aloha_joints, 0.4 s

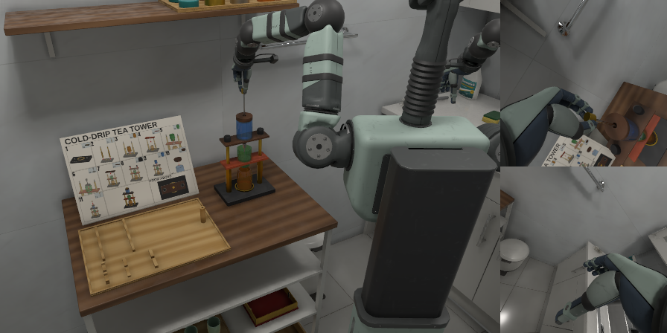R joints 163 52 57 126 75 -16 -20, 418 -238 428, 0 0 -100, 100 0 0, 81, tips 13 -10 103, 18 89 104, 3 90 105, -11 90 102. L joints 156 -7 -49 104 -39 -19 5, 498 393 410, 1 0 -100, -97 -26 0, 10, tips 12 -27 104, 20 -50 105, 5 -50 105, -8 -36 47. Torso joints 758. Base. Camera -768 360 879, 85 1 -52, 1 -100 0
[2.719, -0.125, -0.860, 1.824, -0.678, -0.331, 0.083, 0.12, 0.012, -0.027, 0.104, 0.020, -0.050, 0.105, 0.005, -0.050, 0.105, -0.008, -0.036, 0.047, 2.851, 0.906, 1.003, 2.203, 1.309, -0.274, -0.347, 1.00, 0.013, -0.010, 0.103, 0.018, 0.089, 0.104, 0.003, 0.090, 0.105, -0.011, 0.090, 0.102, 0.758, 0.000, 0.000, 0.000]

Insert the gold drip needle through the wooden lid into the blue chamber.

[2.708, -0.121, -0.857, 1.836, -0.674, -0.310, 0.074, 0.00, 0.014, -0.042, 0.099, 0.018, -0.043, 0.103, 0.005, -0.043, 0.102, -0.008, -0.036, 0.047, 2.850, 0.906, 1.003, 2.202, 1.309, -0.274, -0.348, 1.00, 0.013, -0.010, 0.103, 0.018, 0.089, 0.104, 0.003, 0.090, 0.105, -0.011, 0.090, 0.102, 0.758, 0.000, 0.000, 0.000]
